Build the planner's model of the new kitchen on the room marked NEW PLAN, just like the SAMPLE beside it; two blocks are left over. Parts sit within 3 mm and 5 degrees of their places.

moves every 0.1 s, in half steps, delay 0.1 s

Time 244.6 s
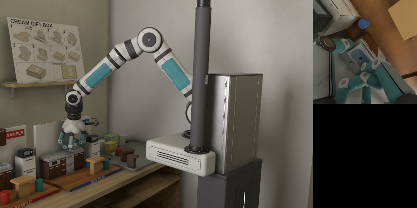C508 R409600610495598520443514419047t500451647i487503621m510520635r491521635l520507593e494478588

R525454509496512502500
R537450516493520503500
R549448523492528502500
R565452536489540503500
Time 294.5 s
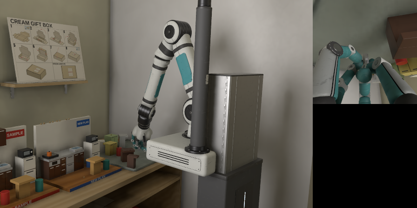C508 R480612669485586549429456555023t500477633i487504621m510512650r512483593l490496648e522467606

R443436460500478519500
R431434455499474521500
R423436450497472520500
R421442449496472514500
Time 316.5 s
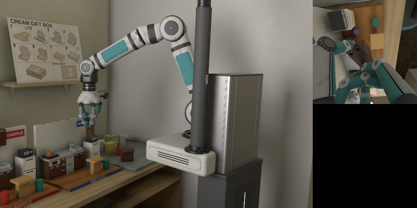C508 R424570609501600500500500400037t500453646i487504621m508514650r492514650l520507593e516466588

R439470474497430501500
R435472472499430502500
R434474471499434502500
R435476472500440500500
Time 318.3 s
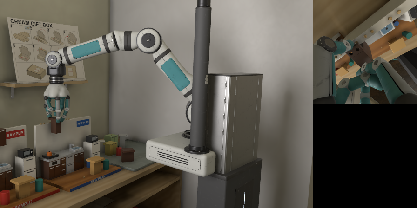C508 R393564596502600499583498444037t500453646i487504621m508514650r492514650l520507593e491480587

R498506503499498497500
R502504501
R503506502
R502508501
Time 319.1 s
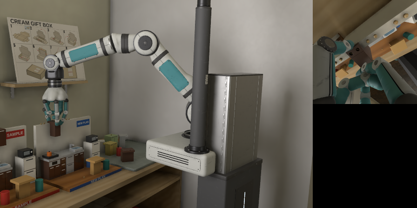C508 R392567597503600499583497445037t500453646i487504621m508514650r492514650l520507593e490481587

Rt500486499m504506500r496506500
Rt500479498
Rt500477498m505506500r495506500
Rt500491500m504504500r496504500
Rt500506501m502501499r498501499
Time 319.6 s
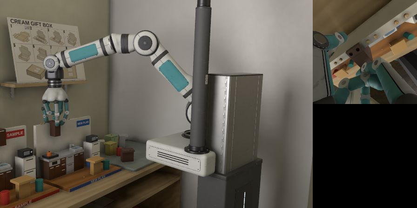C508 R392568597503600499583497445060t500432645i487504621m512520650r487520649l520507593e489481587

R504498500t500512501m502500498r499500498
Rt500510501
Rm501500498
Rr499500499
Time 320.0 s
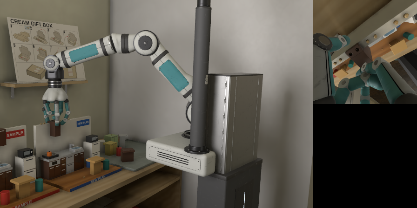C508 R393568597503600499583497445053t500443646i487504621m514519648r487519647l520507593e490481587

hold
hold
R503482499
R503466502500502500500
R509462512500512500500
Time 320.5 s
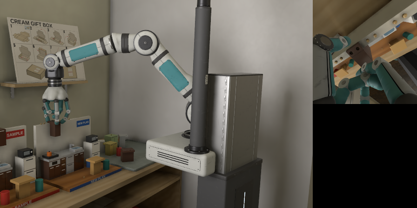C508 R392565597503600499583497445053t500445647i487504621m514520647r486519647l520507593e490481587

R515468528500522500500
R525476546503536499500
R532486562503550499500
R536494572503562499500
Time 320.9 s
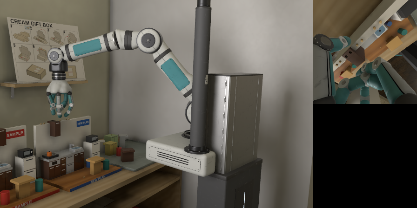C508 R397559606503600499566497425053t500445647i487504621m514520647r486519647l520507593e494478590

R536496574504568498500
R536498572504572498500
R533498568504572498500
R533498565506572499500
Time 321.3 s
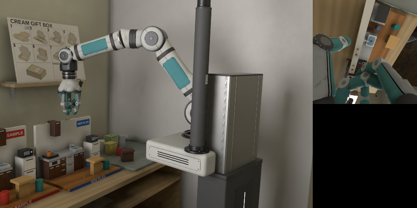C508 R403559620504600499525498403053t500445647i487504621m514520647r486519647l520507593e497476594

R531500564506572499500
R530500561506572499500
R530500558504570498500
R529500556506570499500
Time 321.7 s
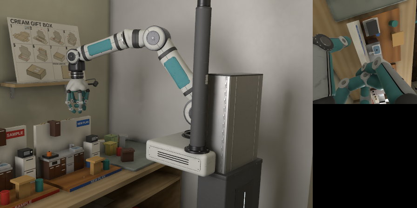C508 R410560635505600500465502406053t500445647i487504621m514520647r486519647l520507593e500475599

R527500555506572499500
R527500555506572499500
R527502555506572499500
R527504552506572499500
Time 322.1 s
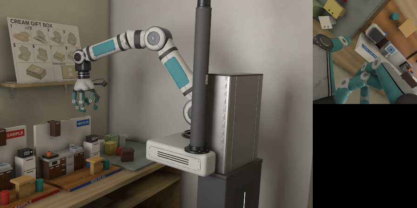C508 R416560647507600501422506438053t500445647i487504621m514520647r486519647l520507593e501476603

R527506552504572500500
R527508552504572500500
R528508550506572499500
R528510550507572500500
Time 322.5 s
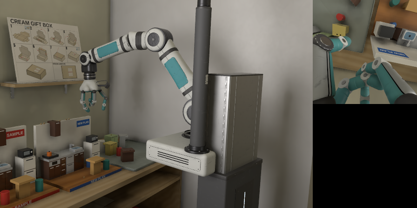C508 R420562657507600500402507482053t500445647i487504621m514520647r486519647l520507593e502476607

R529512548507572500500
R529514548506572499500
R527514547506570499500
R525516546507570500500
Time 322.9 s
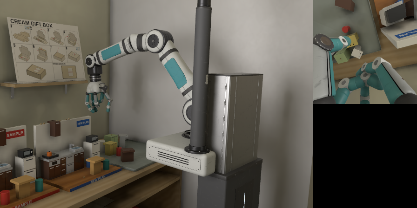C508 R426565668509600500407508535053t500445647i487504621m514520647r486519647l520507593e503478611

R527518547507572500500
R527520547506572501500
R527522547506572501500
R530522547507572500500
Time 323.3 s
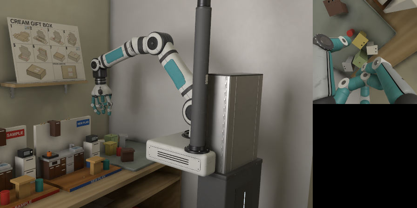C508 R431570678509600500438505579053t500445647i487504621m514520647r486519647l520507593e503480616

R530522547507572500500
R529522548509572501500
R529522548509572501500
R530524550507572500500
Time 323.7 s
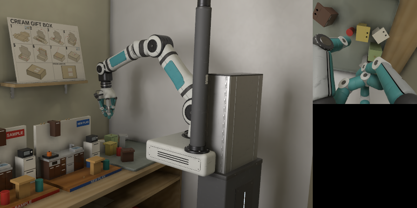C508 R438576690509600501495500600053t500445647i487504621m514520647r486519647l520507593e503483622

R529526551506570501500
R531528552508570503500
R533528553509572501500
R535530554507572500500
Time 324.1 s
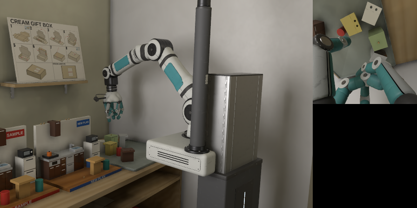C508 R443581700509600501541496591053t500445647i487504621m514520647r486519647l520507593e503486627

R533534556507572500500
R534538559509570501500
R533540556509564501500
R529540548506556501500
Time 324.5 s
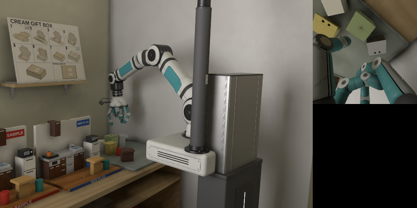C508 R451589713510600501582491557053t500445647i487504621m514520647r486519647l520507593e504492635

R524538541506546501500
R520536532506536501500
R516532524504528500500
R509528512502516501500
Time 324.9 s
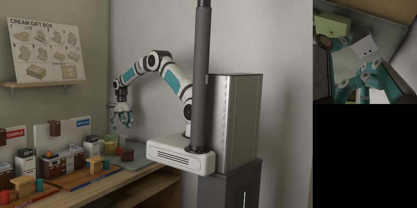C508 R455598721510600501596490527053t500445647i487504621m514520647r486519647l520507593e504499641

R503526502
R501514498
R501504498
hold
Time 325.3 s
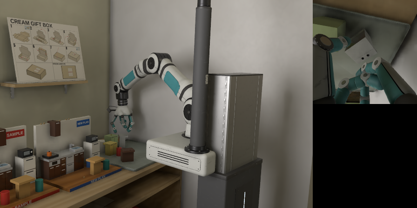C508 R456603722509600501597491523053t500445647i487504621m514520647r486519647l520507593e504502643

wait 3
R501498498
hold
hold
R501498498t500509500m505506499r496506499
hold
Rt500507500m505506500r495507500
Rm505507501r495507501
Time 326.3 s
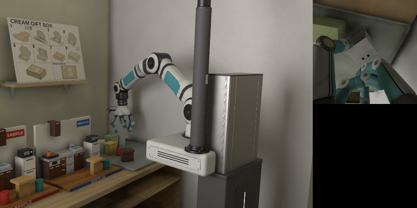C508 R456603722509600501597491523055t500452647i487504621m517524646r483524646l520507593e504502643

hold
hold
hold
hold
hold
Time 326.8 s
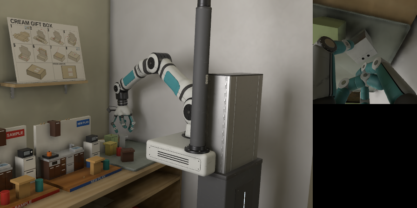C508 R456603722509600501597491523064t500453647i487504621m521529647r479529647l520507593e504502643

R502512497501500498500
R500524496
R500528496
R501524498503500499500
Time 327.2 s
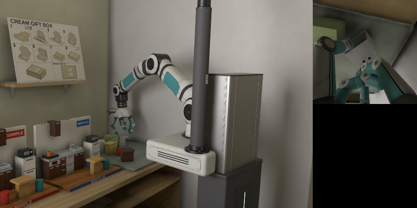C508 R456606721510599502597490523064t500453647i487504621m521530647r479529647l520507593e503503643

R503520499
R502516497
R503508499
hold
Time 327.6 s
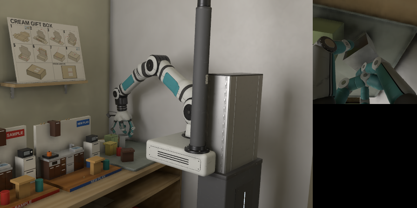C508 R456611721511599503597489523064t500453647i487504621m521530647r479529647l520507593e502504644

hold
R501498498
Rt500508500m495493501r505494501
hold
Rt500507500m495493500r505493500
Rm496494499r504494499
